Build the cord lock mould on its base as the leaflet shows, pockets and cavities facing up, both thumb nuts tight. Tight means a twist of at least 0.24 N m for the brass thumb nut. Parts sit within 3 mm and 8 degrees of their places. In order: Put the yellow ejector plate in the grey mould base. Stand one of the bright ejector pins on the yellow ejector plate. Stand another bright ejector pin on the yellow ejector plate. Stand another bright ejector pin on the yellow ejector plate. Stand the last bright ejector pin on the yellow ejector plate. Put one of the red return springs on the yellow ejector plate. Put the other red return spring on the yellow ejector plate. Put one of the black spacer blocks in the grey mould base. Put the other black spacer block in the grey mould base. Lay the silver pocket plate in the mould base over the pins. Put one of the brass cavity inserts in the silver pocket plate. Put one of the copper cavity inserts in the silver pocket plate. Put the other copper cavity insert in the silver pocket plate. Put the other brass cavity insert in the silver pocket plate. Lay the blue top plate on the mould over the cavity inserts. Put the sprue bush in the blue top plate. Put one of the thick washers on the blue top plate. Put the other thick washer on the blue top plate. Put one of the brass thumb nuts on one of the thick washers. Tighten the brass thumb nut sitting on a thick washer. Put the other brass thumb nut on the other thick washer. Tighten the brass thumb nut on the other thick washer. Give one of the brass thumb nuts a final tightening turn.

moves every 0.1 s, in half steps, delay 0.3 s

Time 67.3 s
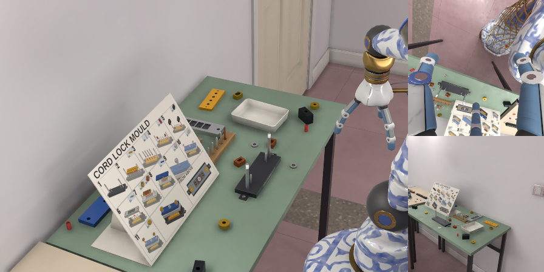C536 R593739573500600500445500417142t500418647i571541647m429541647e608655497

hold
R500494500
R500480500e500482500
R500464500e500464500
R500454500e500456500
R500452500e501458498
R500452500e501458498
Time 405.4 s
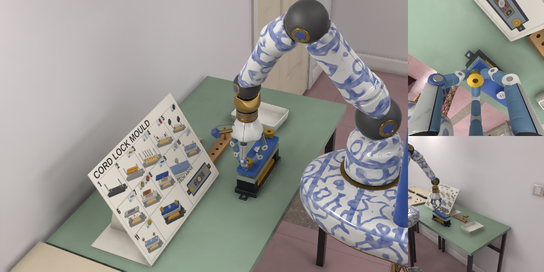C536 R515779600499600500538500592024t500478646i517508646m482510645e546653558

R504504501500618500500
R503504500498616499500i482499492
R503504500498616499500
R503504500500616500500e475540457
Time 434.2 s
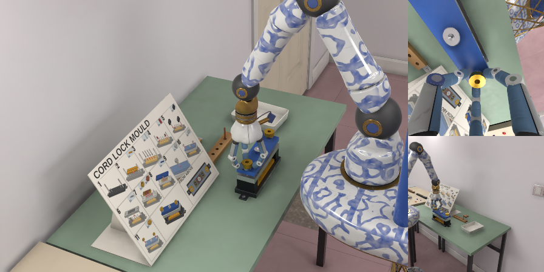C536 R515781600501600500509500400031t500477646i520512646m480512647e556650584

Rt500506497i489494495m511494495
Rt500513494i480488490m520489490
Rt500519489i473485484m527485484
Rt500518490i475486485m525486485
R500498500t500513494i481490491m518490491
Rt500512494i482490491m518491491
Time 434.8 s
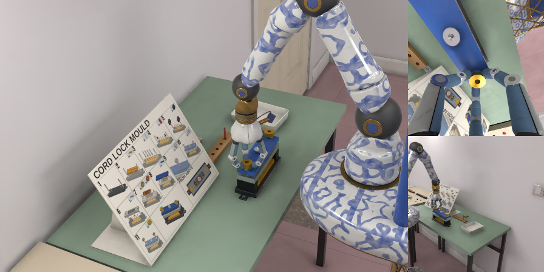C536 R515781600501600500509500400024t500482646i518510646m481510646e556650584

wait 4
R500496500
hold
hold
R500496500500548500500
R500496500500596500500
R500496500500614500500t500513493i480490489m518489490
R500496500500618500500t500515492i477490487m519487488
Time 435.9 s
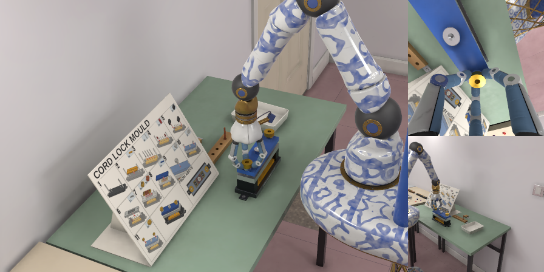C536 R515781600501600500505499400024t500482646i519510646m482510646e556650584

R500496500500618500500t500518491i474489485m521485487e488500467
R498496499500618500500t500519490i473489484m522485486
R497496500500616500500
R497496500500618500500
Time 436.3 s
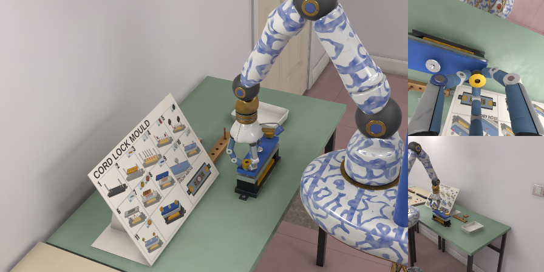C536 R516781600501600499421500439024t500481646i520508646m483510646e553650577

R496496502502618501500
R496496502502618501500i472492485m520484486
R496496502499620502500e487506464
R496496502499618502500i470498485m517480487
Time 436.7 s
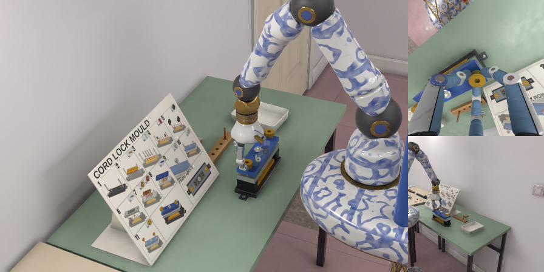C536 R516781600500600499402500520024t500481646i521505646m484511646e551650571

R496496502500618500500i470501486m516477487
R498496503502618501500t501518490i469504486m514474486
R496496505502620501500t501518490i469507486m512470485
R498496506500612500500t501520490i470511488m510466485
